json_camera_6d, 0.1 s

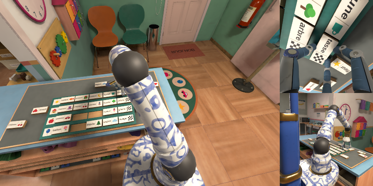R -115 -18 809, -2 62 79, -17 -78 61, 44, tips 0 -37 147, 21 16 145, -21 16 144. Base. Camera 664, 0 -62 -79
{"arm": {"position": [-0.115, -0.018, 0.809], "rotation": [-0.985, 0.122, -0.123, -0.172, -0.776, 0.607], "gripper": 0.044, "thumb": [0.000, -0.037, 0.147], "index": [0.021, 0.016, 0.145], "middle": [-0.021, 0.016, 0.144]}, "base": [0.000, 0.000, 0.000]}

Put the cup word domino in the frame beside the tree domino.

{"arm": {"position": [-0.115, -0.017, 0.811], "rotation": [-0.985, 0.122, -0.123, -0.172, -0.776, 0.607], "gripper": 0.028, "thumb": [0.000, -0.022, 0.143], "index": [0.022, 0.006, 0.143], "middle": [-0.022, 0.005, 0.142]}, "base": [0.000, 0.000, 0.000]}
